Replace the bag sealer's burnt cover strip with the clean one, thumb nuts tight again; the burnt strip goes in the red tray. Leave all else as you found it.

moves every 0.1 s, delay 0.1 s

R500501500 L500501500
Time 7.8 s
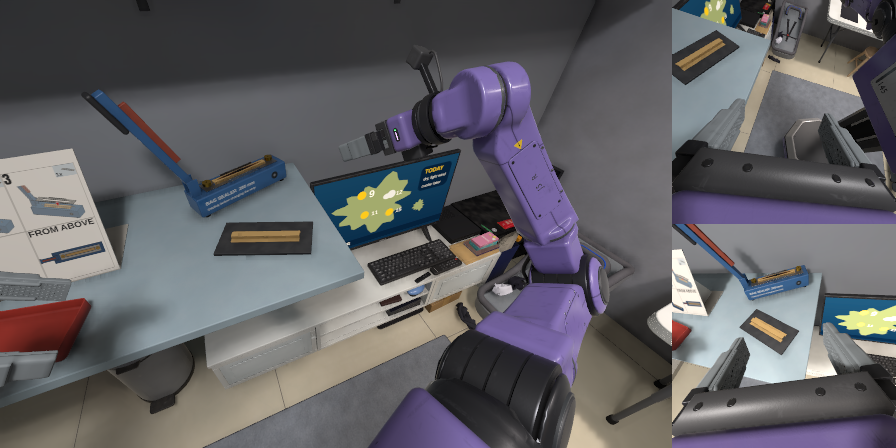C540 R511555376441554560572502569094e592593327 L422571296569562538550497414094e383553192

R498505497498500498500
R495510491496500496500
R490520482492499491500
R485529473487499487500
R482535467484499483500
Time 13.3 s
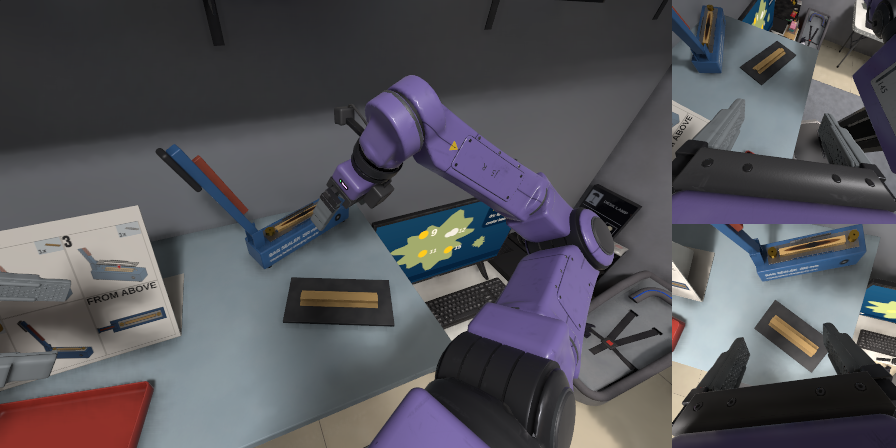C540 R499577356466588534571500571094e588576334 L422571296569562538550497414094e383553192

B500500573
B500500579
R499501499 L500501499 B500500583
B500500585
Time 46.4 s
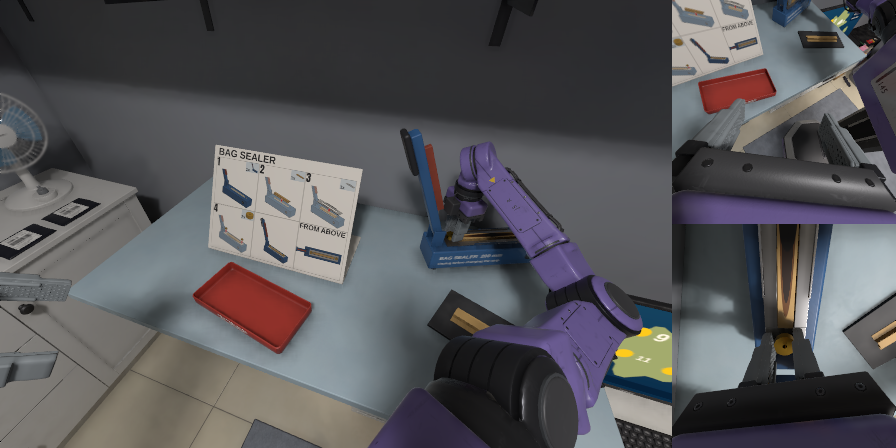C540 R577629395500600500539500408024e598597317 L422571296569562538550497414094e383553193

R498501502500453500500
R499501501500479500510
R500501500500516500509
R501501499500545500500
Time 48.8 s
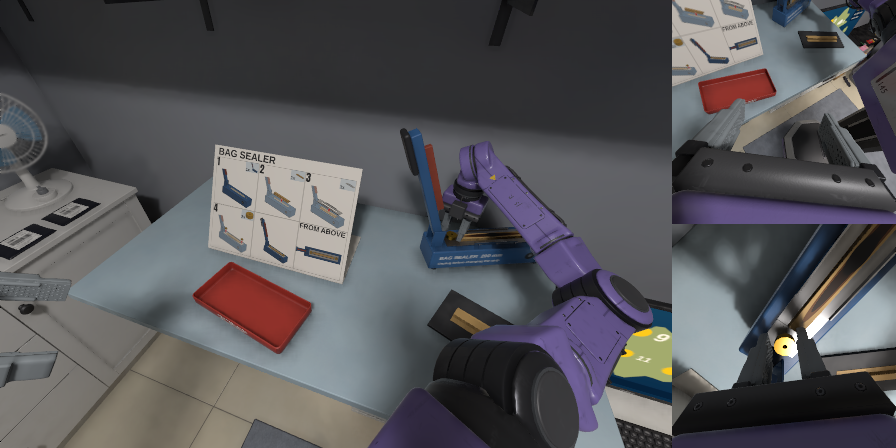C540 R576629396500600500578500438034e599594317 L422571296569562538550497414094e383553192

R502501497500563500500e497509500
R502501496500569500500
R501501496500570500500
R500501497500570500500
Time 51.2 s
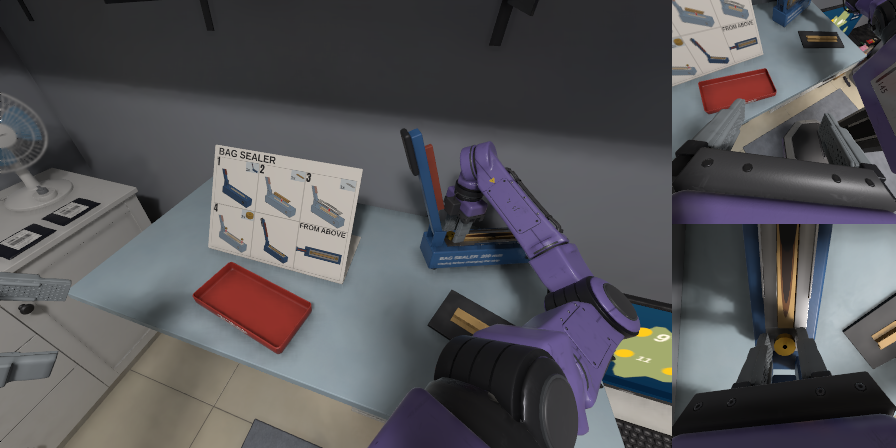C540 R577629395500600500518500402033e598598317 L422571296569562538550497414094e383553192

R498502497500570500500
R498501497500566500500e495510501
R499502498500547500500
R500501499
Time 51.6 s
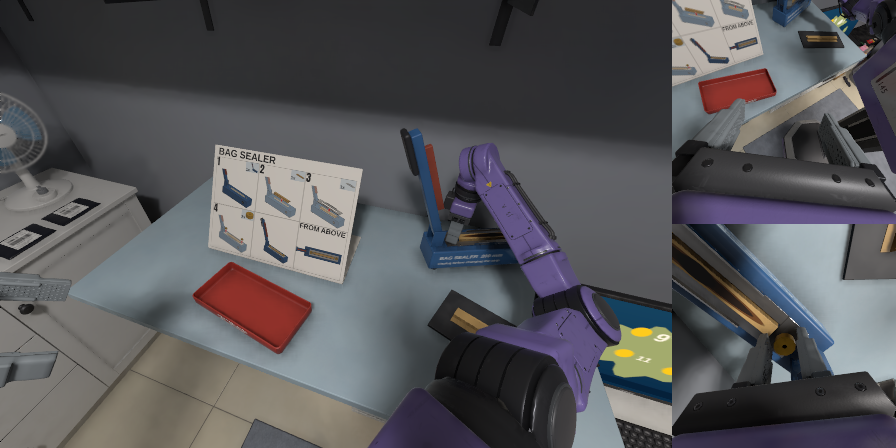C540 R577629394500600500441500419033e595603317 L422571296569562538550497414094e383553192

R500501499500507500500
hold
hold
R500500501500477500483
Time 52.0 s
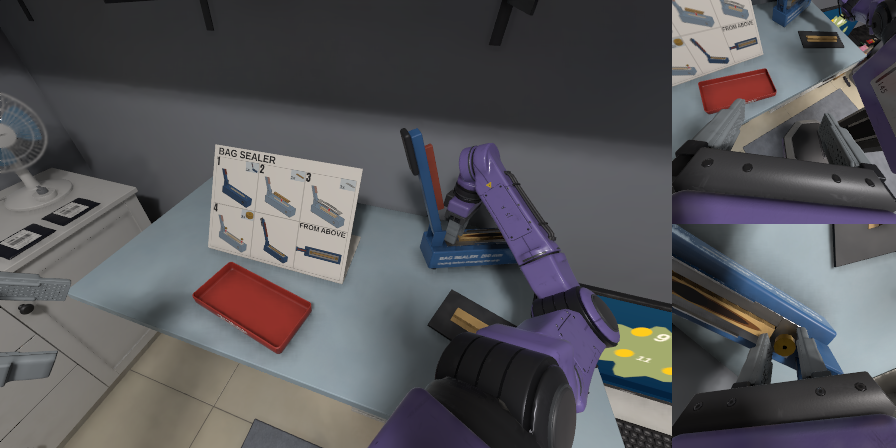C540 R576629393500600500431500427033e595604317 L422571296569562538550497414094e383553192

R501500503500453500500
R501500504500434500500
R500500504500430500500
R499500504500430500500
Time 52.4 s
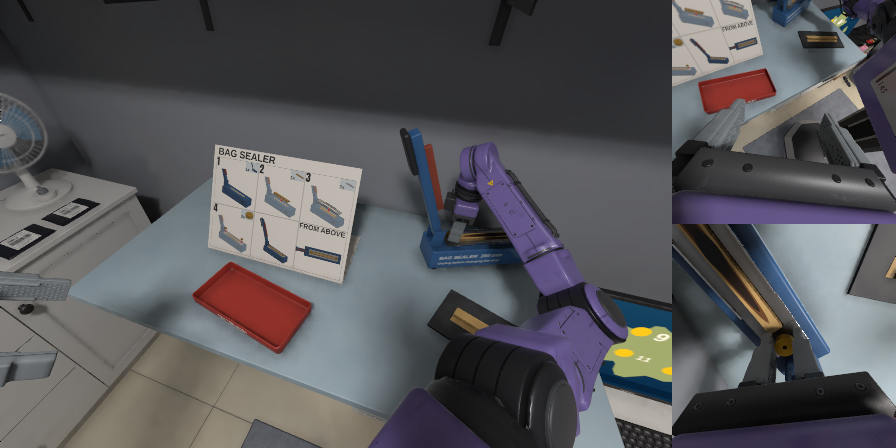C540 R577629394500600500477500403024e596602317 L422571296569562538550497414094e383553193

R499500504500430500500
R498500504500430500490
R498500503500434500500
R498500502500453500500
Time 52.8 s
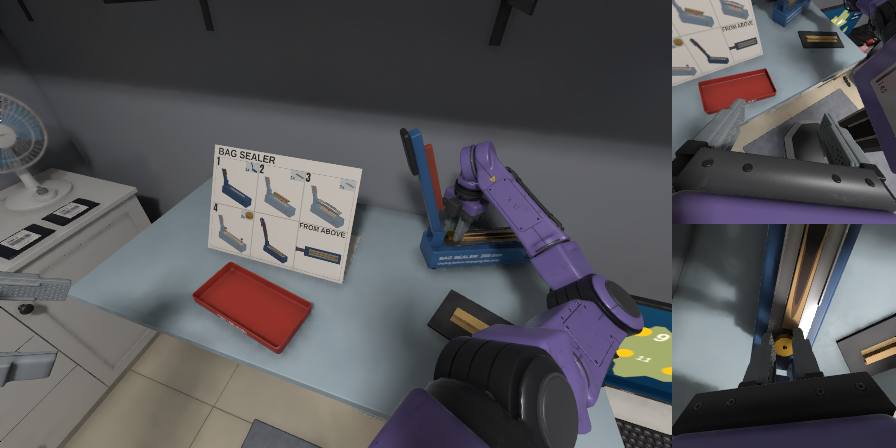C540 R576629396500600500557500418024e598597317 L422571296569562538550497414094e383553193

R499501501500480500510
R500501499500516500509e500499500
R501501498500545500500
R502501497500563500500
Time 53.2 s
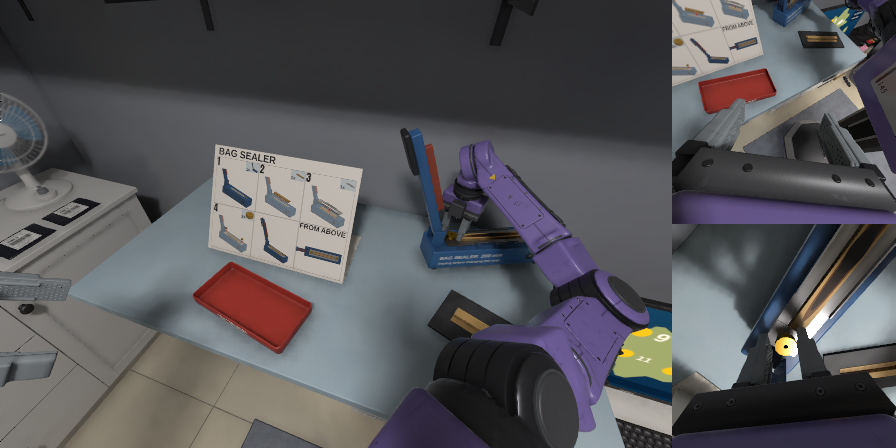C540 R576629396500600500571500429033e599594317 L422571296569562538550497414094e383553192

R502501497501569500500
R501501497501570500500
R499501496500570500500
R499501496500570500500
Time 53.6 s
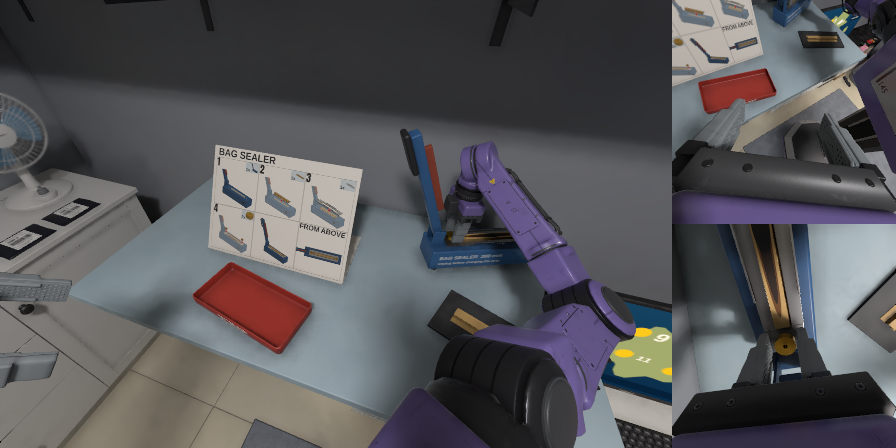C540 R577629395500600501498501400033e597599317 L422571296569562538550497414094e383553192

R498501497500567500500e495509502
R499502498500547500500
R499501499500520500483
R500501500499484500500
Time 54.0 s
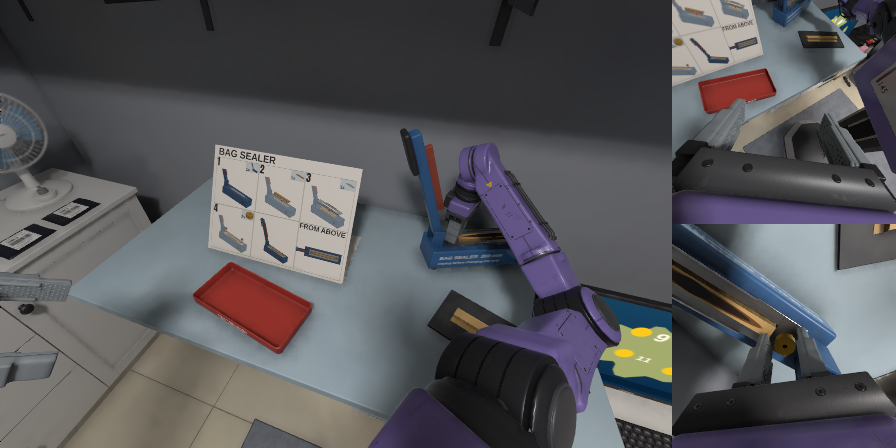C540 R576629394500600500433500426033e595604317 L422571296569562538550497414094e383553192

R501501502499455500500
R501501503500437500500
R501501504500431500500
R500501503500430500500
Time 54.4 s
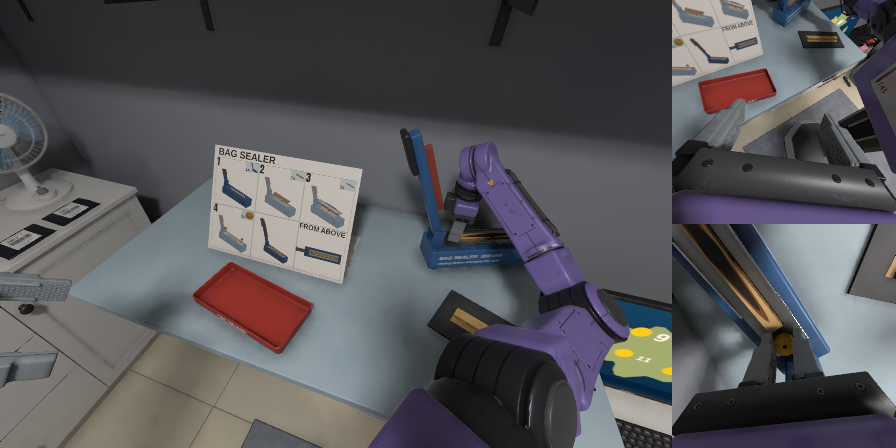C540 R577629394500600500477500403024e596601317 L422571296569562538550497414094e383553192

R499501504500430500500
R498501503500430500500
R498501503500434500500
R498501502500453500500
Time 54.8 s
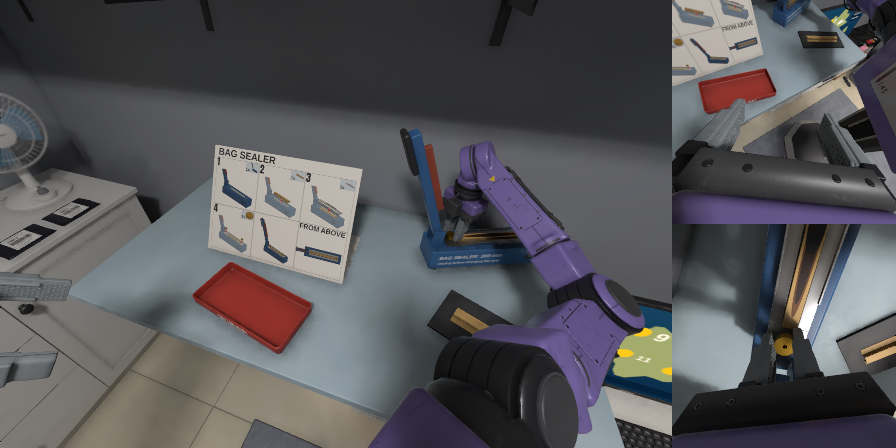C540 R576629396500600500557500418024e598596317 L422571296569562538550497414094e383553193

hold
hold
hold
hold
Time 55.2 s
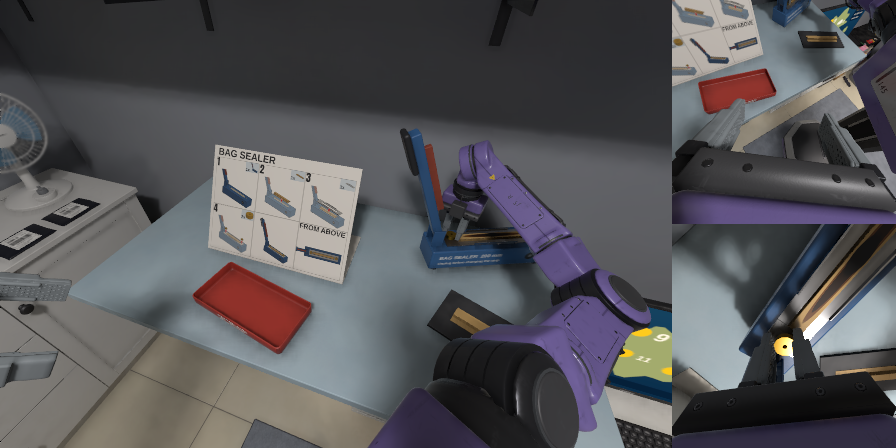C540 R576629396500600500579500439024e599594317 L422571296569562538550497414094e383553192

R500500501500500500500
R500498501
R500496500
R500495500
R500495500
R500495500
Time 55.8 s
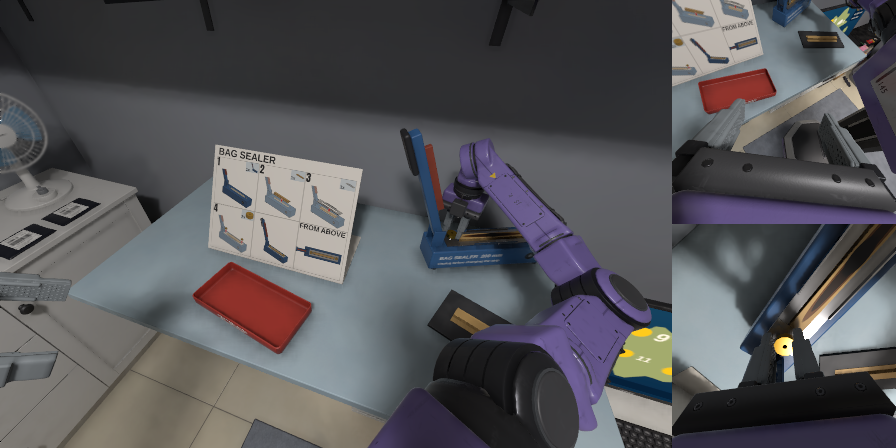C540 R576627396500600500579500439024e599593318 L422571296569562538550497414094e383553192

R500496500
hold
hold
hold
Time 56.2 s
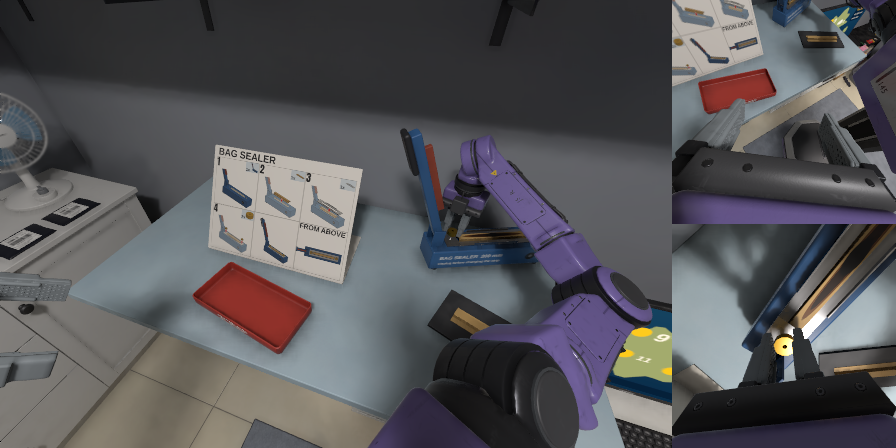C540 R576626396500600500580500439024e599593318 L422571296569562538550497414094e383553192

R501492499
R503483496
R510477487
R518480475
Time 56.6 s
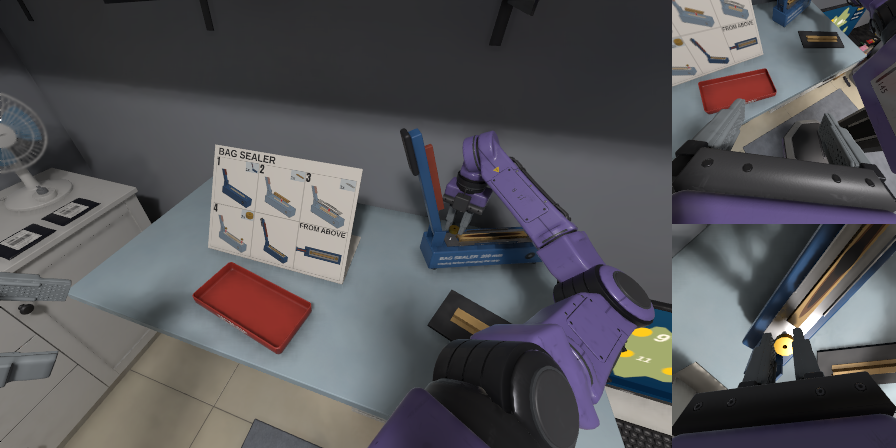C540 R577622395500600500579500439024e599592318 L422571296569562538550497414094e383553192

R529489461500500500500
R536499452
R537511452
R532522459
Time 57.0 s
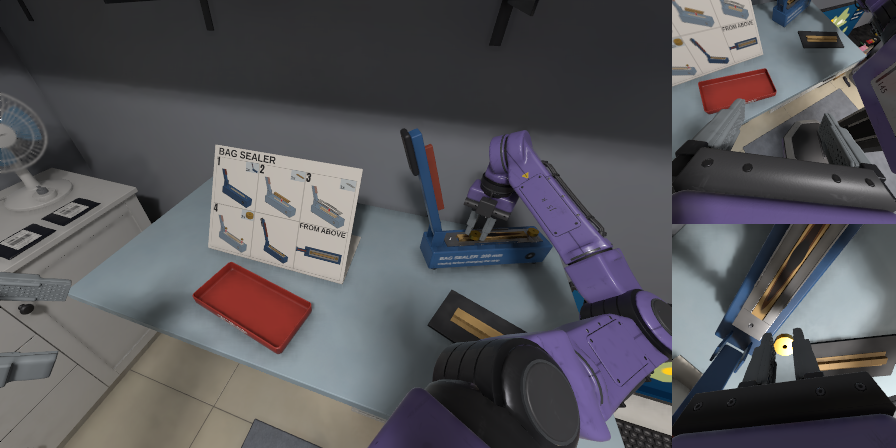C540 R587618382500600501580501439024e604593308 L422571296569562538550497414094e383553192

R522532471
R514540482
R506544491
R503546496
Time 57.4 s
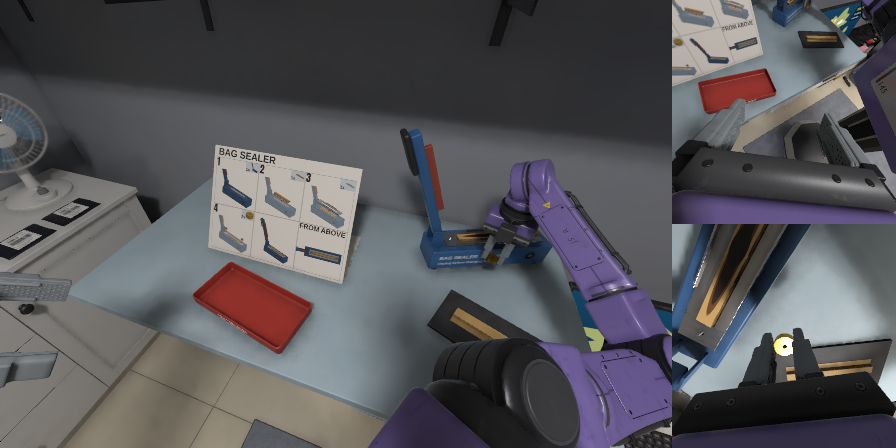C540 R594629373500600500579500439024e606600294 L422571296569562538550497414094e383553193

R500544499
R499542500
R499534500
R500525500501499500500
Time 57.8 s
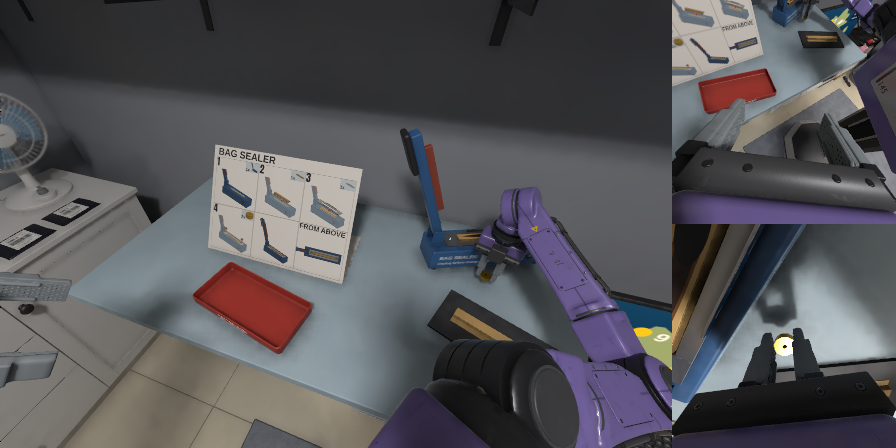C540 R595644372500600500580500439024e603608291 L422571296569562538550497414094e383553192

R500513499
hold
hold
R500501500
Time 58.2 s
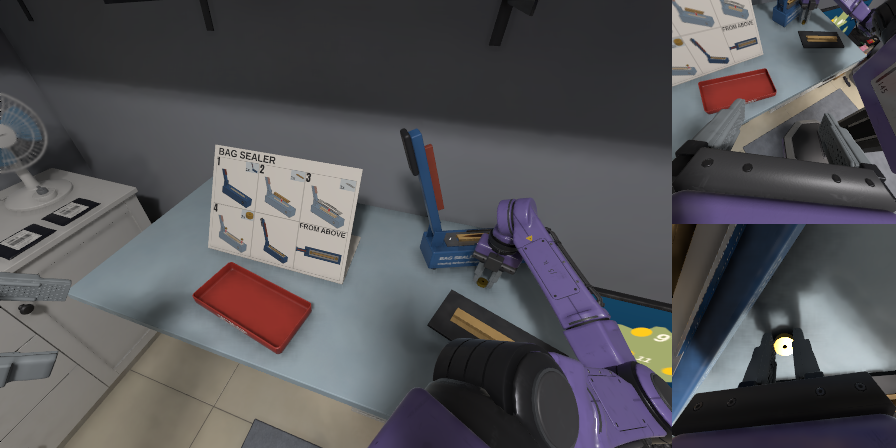C540 R595648372500600501580501440024e602611290 L422571296569562538550497414094e383553192

hold
R500501501500500500510
R500501500500500500509
hold
hold
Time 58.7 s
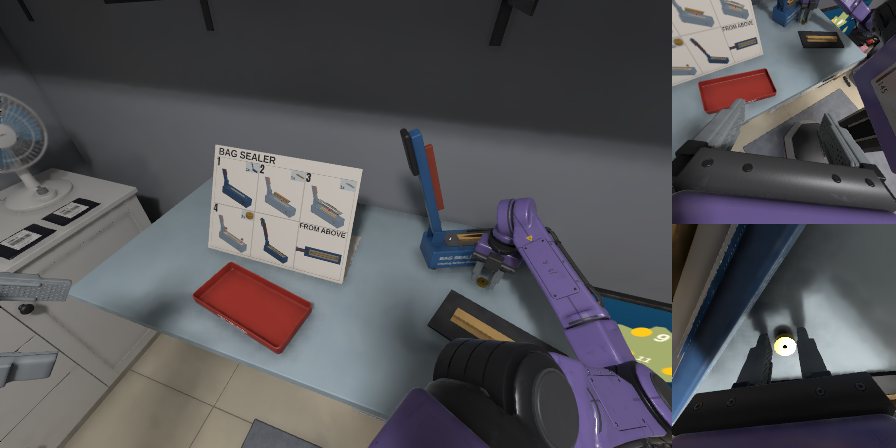C540 R595649372500600501580500440033e602611290 L422571296569562538550497414094e383553192

R500499500
R500491500
R501481501500501500500
R505471502500505500500
R511465503500511500500
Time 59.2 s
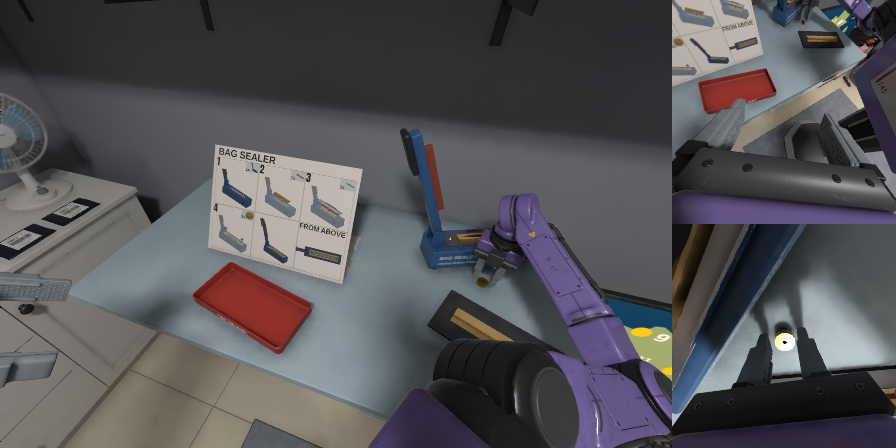C540 R595645372500600501580500440033e602610290 L422571296569562538550497414094e383553192

R524462507500521500500
R536462511499532500500
R548463518499543500500
R553465523500550500500
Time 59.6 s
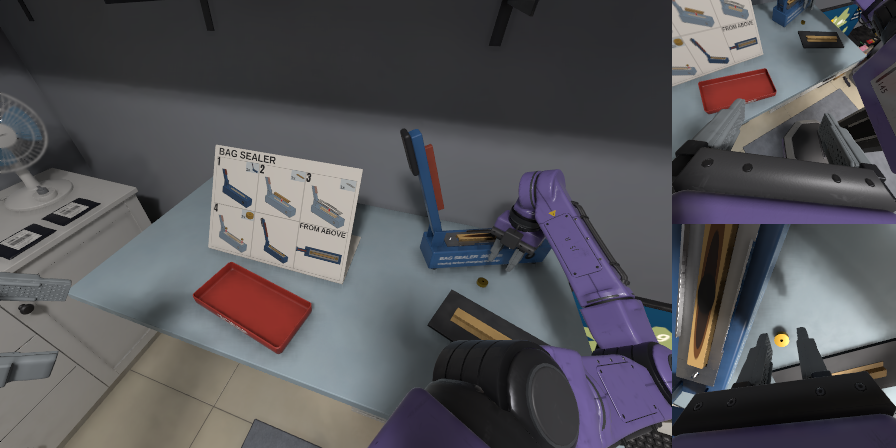C540 R604631375500600500561500420033e605604294 L422571296569562538550497414094e383553193

R553474530500554499500
R550485535500554499507
R542498538500551499500
R536506538500545499500
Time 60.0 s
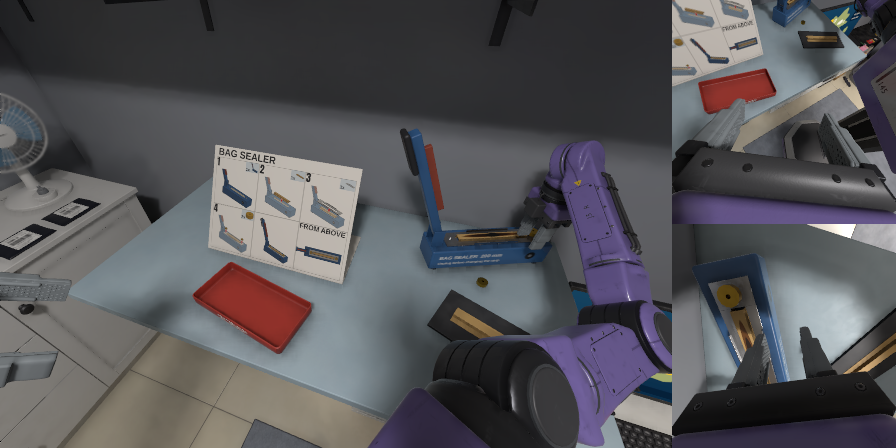C540 R621622386499600500502500400040e604597307 L422571296569562538551497414094e383553193

R528510534500538499500
R523510528500531498500
R516508521500522498500
R511506514501515498500
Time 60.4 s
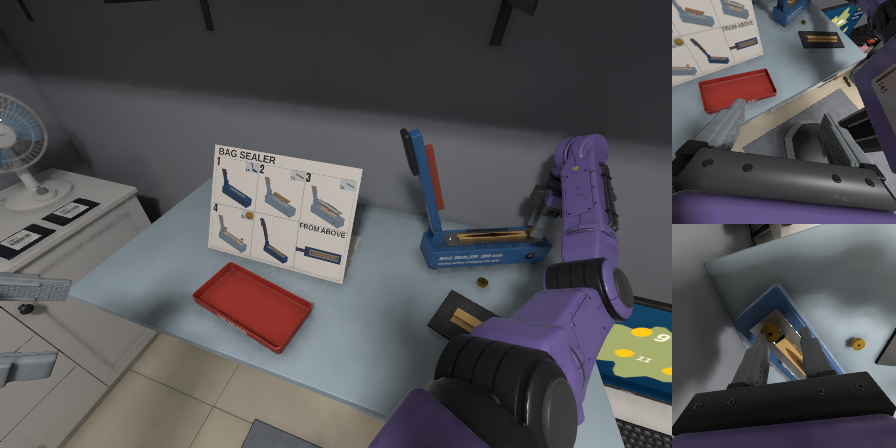C540 R630625397499600499459498409040e596591322 L422571296569562538551497414094e383553192

R506503508501508499500
R504502504501504499500
hold
hold
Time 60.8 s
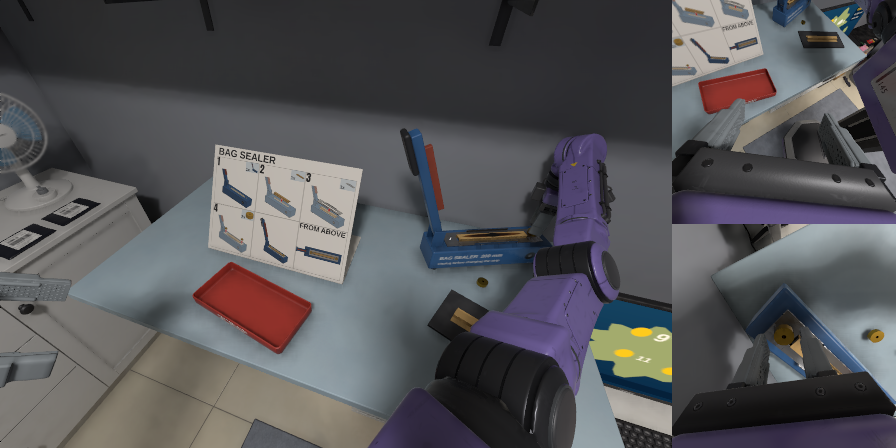C540 R633626400499600499449499414040e593587328 L422571296569562538550497414094e383553192

R500501500
hold
R499503500
R499505500
R499507500501499500500
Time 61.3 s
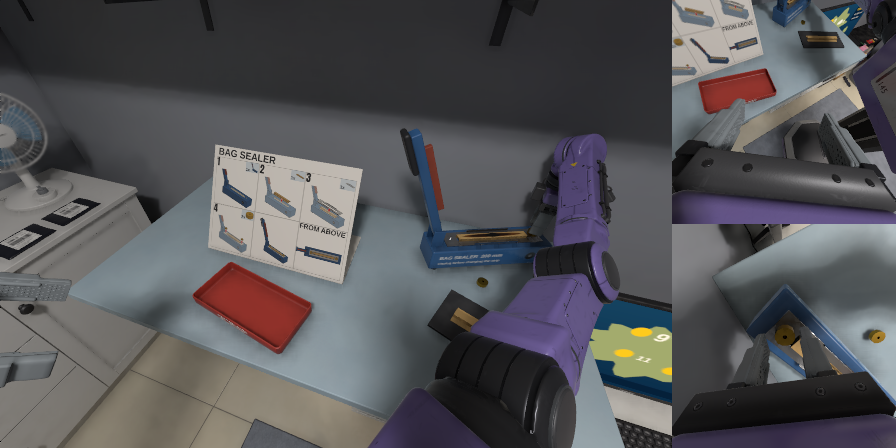C540 R633626400500600500449500414040e593587328 L422571296569562538550497414094e383553192

R500508499
R500508499
R500507500
R500505500
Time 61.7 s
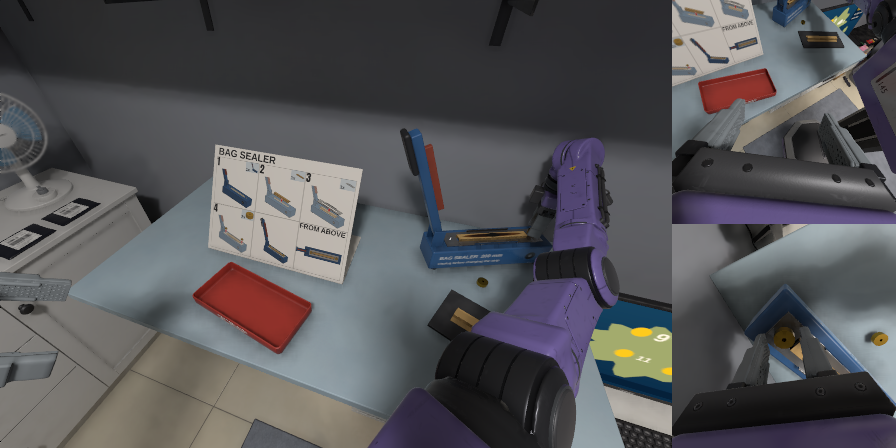C540 R633628399500600500450500413040e593589327 L422571296569562538550497414094e383553192

hold
R500502500
hold
hold
R500501500500482500476
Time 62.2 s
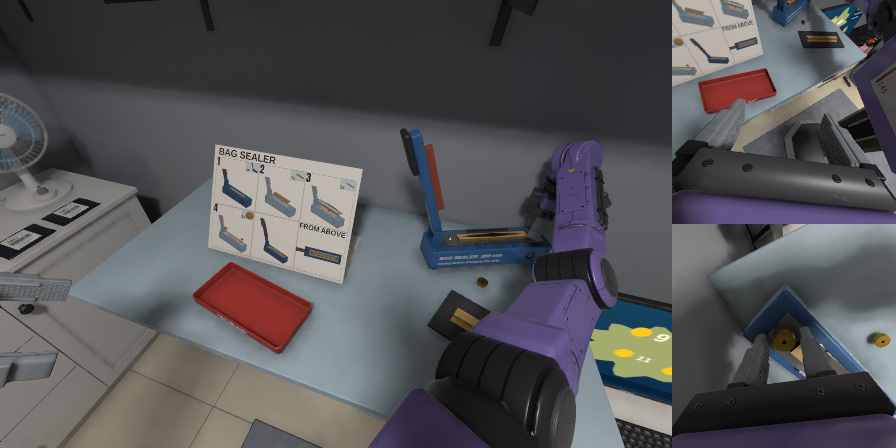C540 R633629400500600500450500413040e593590327 L422571296569562538550497414094e383553192

R500500500499463499500
R500500500499448499500
R500500501499444500500
R500500501500444500500e504492498
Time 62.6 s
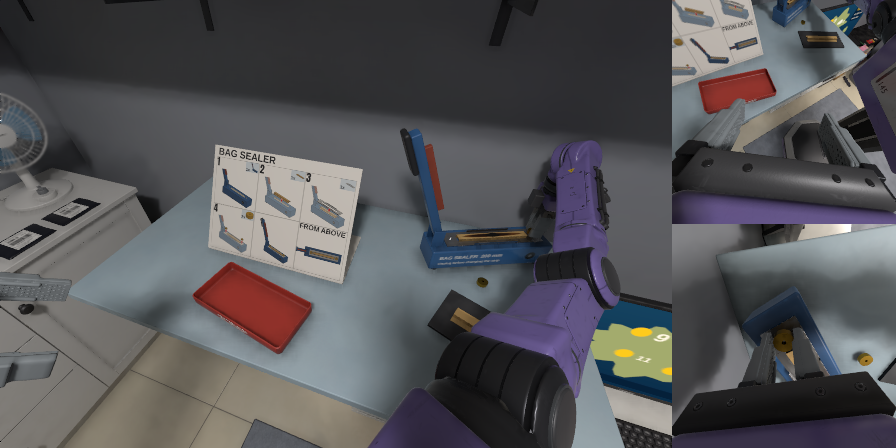C540 R633629399501600500481500402025e594589326 L422571296569562538550497414094e383553192

R500500501500447500500
R500500501500463500490
R500500501500485500510
R500500501500517500509
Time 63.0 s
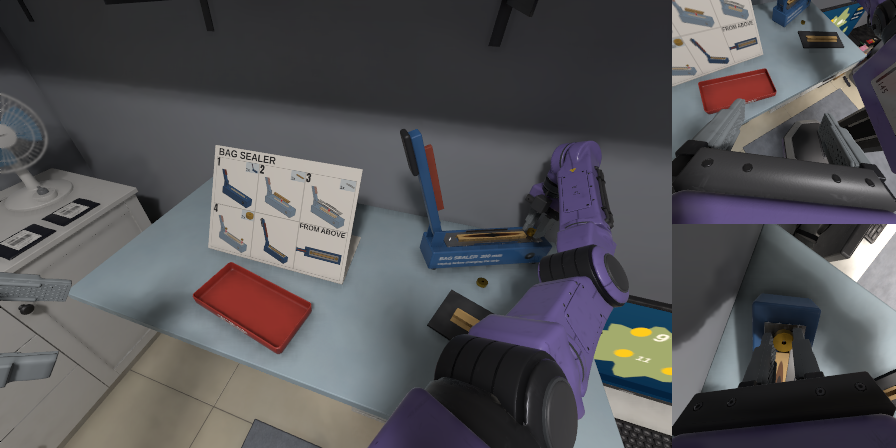C540 R633630400500600500542500409024e595588326 L422571296569562538550497414094e383553193

R500501500500544500500
R500502499500561500500
R501502499500567500500
R500501500500568500500
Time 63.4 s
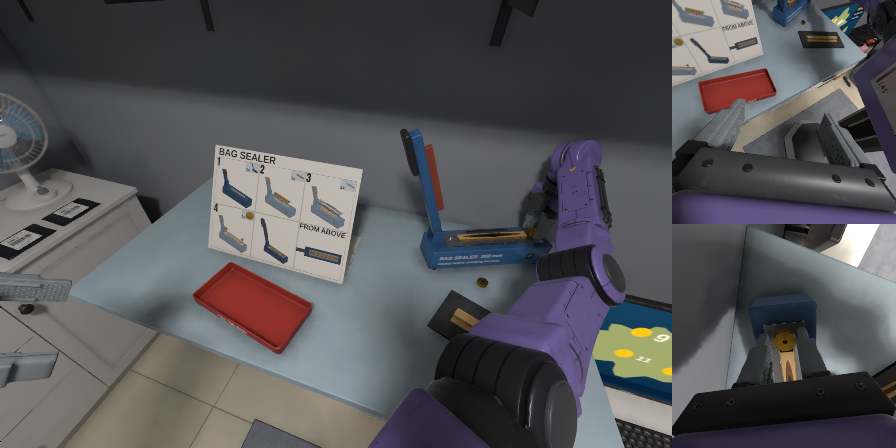C540 R633629400500600500507500400033e594588326 L422571296569562538550497414094e383553192

R500501500500569500500
R500501500500569499500e498501502
R500501500500569499500
R500501500500568499500
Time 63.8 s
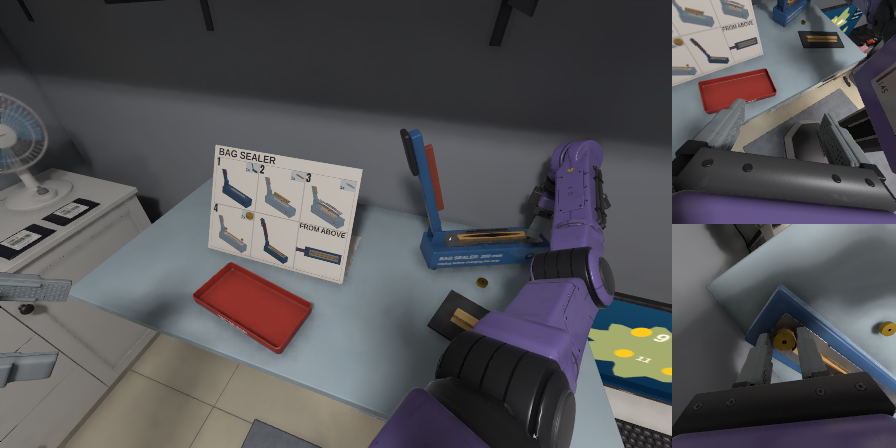C540 R633629400500600500432500427033e593590327 L422571296569562538550497414094e383553192

R500500500501568500500
R500501500501568500500
R500501500501568500500
R500501500500568500500
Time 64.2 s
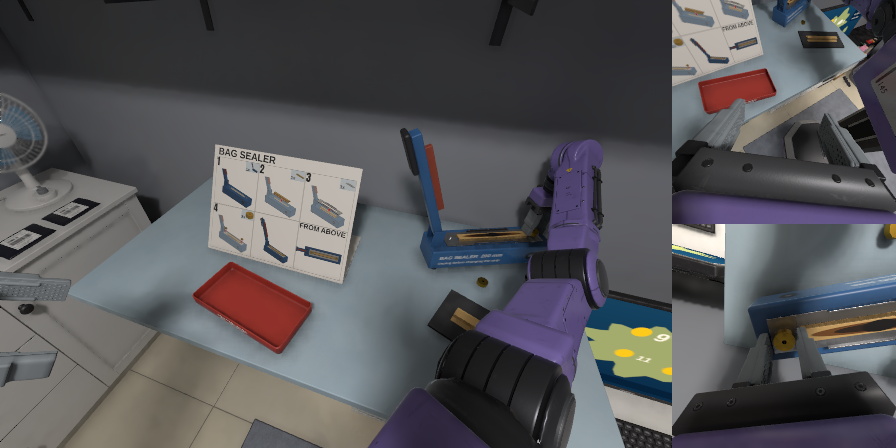C540 R633629400500600500400500500033e591591328 L422571296569562538550497414094e383553192

R499501500500565500500
R500501500500546500500e499498502
hold
hold
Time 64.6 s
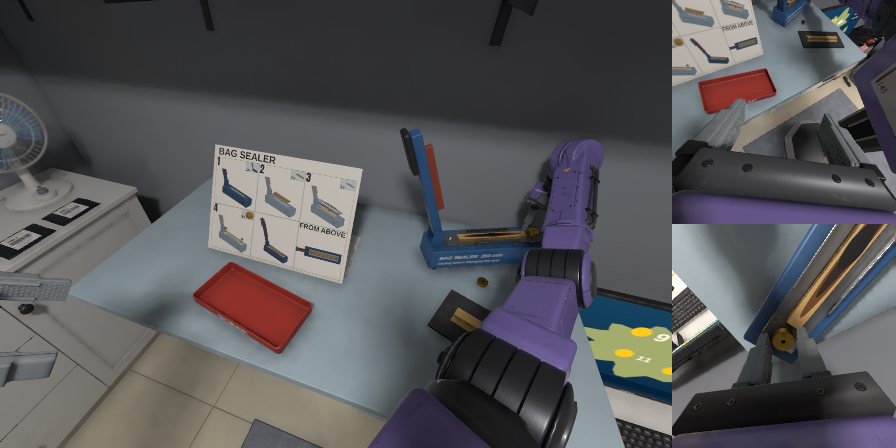C540 R633629400500600500427500568033e590592330 L422571296569562538550497414094e383553192

hold
R500501500500500500500
hold
hold
R500501500500477500483
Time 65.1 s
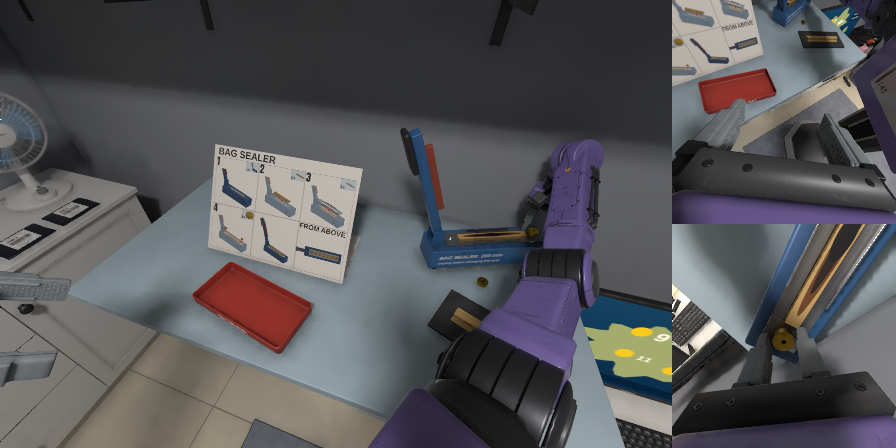C540 R633629400500600500431500573033e590592329 L422571296569562538550497414094e383553192

R500501499501454500500
R499500500501436501500
R499501499500433501500
R499501499500432501500
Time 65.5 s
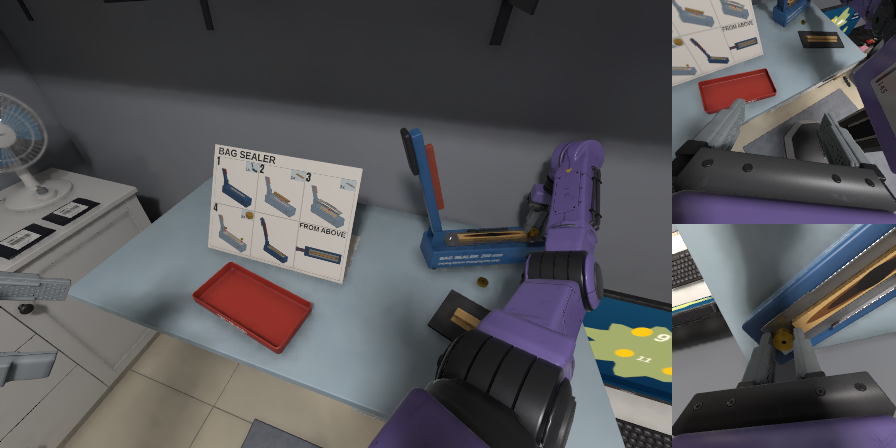C540 R633629399500600500404500529026e591592328 L422571296569562538550497414094e383553192

R500501499500432500500
R500501499499431500500
R500501499499432500500e505490497
R500501499499432500500
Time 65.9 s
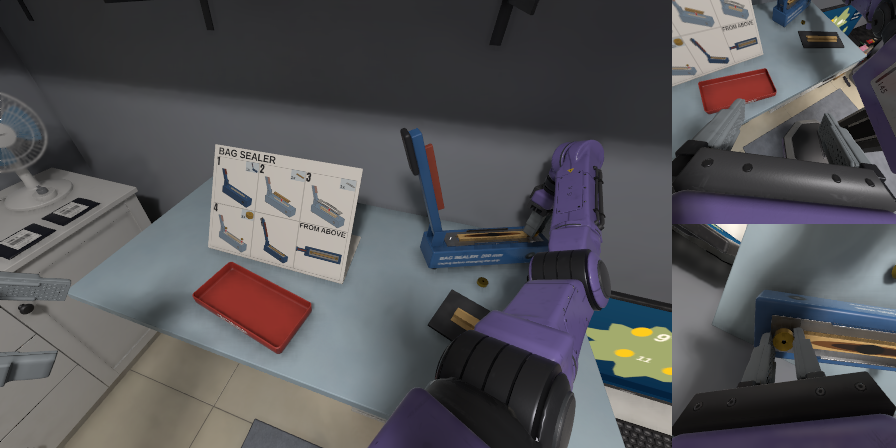C540 R633629400500600500413500450026e592591328 L422571296569562538550497414094e383553192

R500501499499432500500
R501501499499431500500
R501501500499431500500
R501501500499431500500
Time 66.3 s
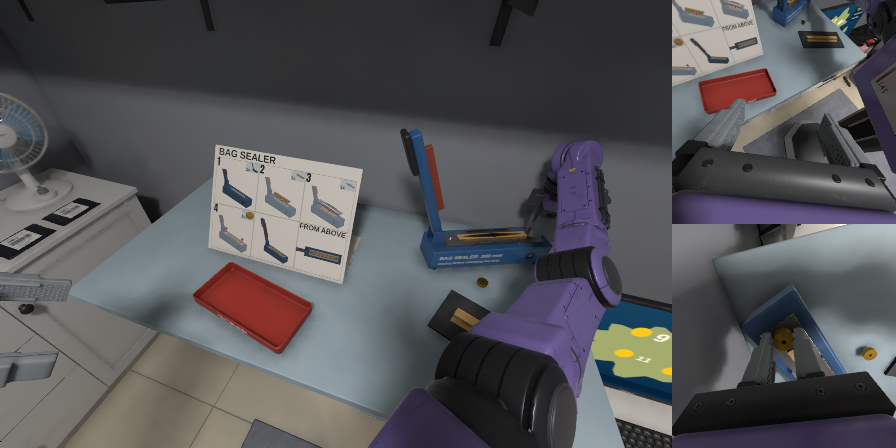C540 R633629399499600500477500403026e594589326 L422571296569562538550497414094e383553192

R501501500499436499500
R501501500499455499500
R501501500500480499510
R501501500500515500507
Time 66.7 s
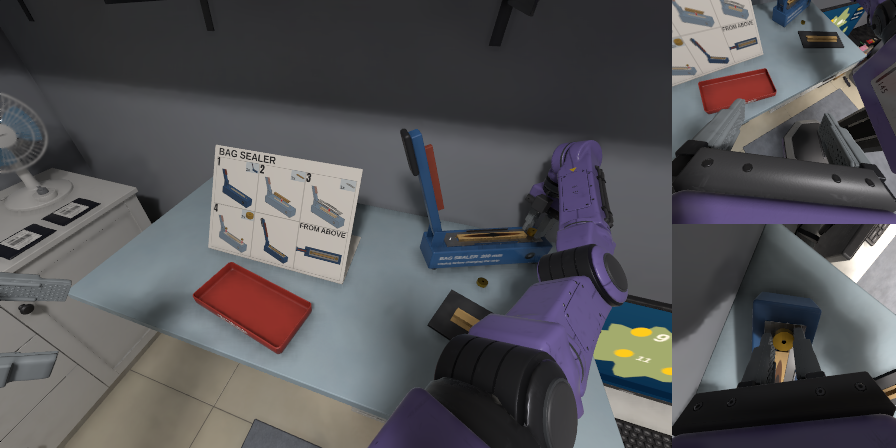C540 R633629399500600500543500410026e594588326 L422571296569562538550497414094e383553192

R501501500500543500500
R500501500500562500500e499499503
R500501500500568499500
R500501500500569499500
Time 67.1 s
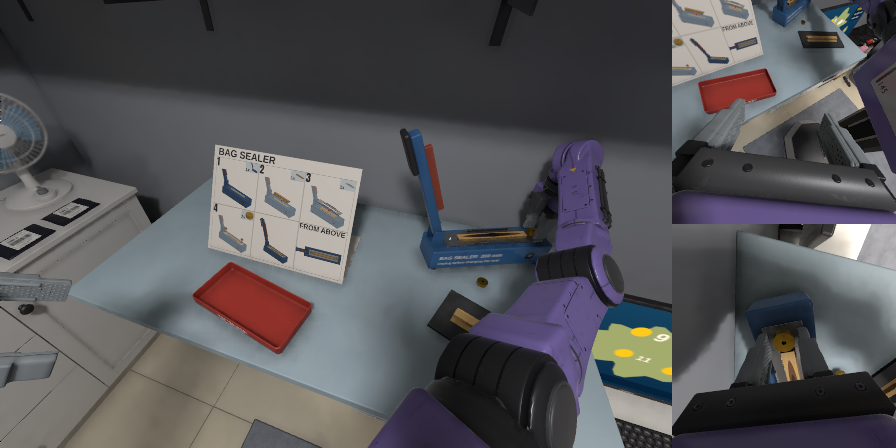C540 R633629399499600500496500400036e594588326 L422571296569562538550497414094e383553192

R500501500500568500500
R499501501500568500500
R500501500500568500500
R500501500500568500500
